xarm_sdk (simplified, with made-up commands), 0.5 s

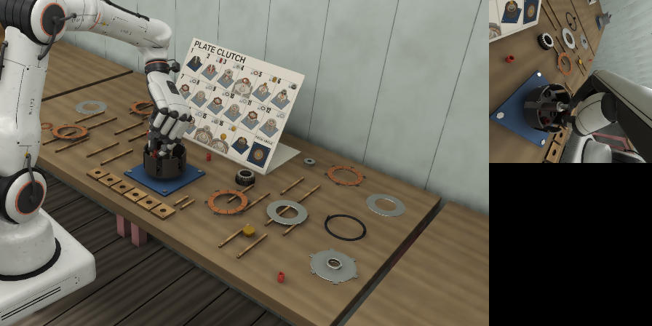R 467 31 97, -44 4 -90, 9 -99 -9, 0, tips 22 51 176, 23 81 178, 10 64 89, -15 60 80, -32 60 72. Base. Camera -289 -957 802, 64 57 -51, 70 -71 7
arm.set_servo_cartesian([466.9, 30.9, 96.7, -174.4, 25.5, 7.5])
arm.set_gripper_position(1)
arm.move_thumb(21.6, 51.2, 176.0)
arm.move_index(22.7, 80.9, 177.9)
arm.move_middle(9.5, 64.4, 89.1)
arm.move_ring(-14.5, 60.3, 79.8)
arm.move_little(-31.5, 59.7, 72.3)
base.move(0.0, 0.0, 0.0)

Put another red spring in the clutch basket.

arm.set_servo_cartesian([466.2, 32.3, 70.1, -174.4, 25.6, 7.5])
arm.set_gripper_position(3)
arm.move_thumb(22.5, 60.0, 173.4)
arm.move_index(24.5, 71.8, 175.1)
arm.move_middle(9.5, 64.3, 88.9)
arm.move_ring(-14.8, 60.6, 79.6)
arm.move_little(-31.0, 59.7, 72.2)
base.move(0.0, 0.1, 0.0)
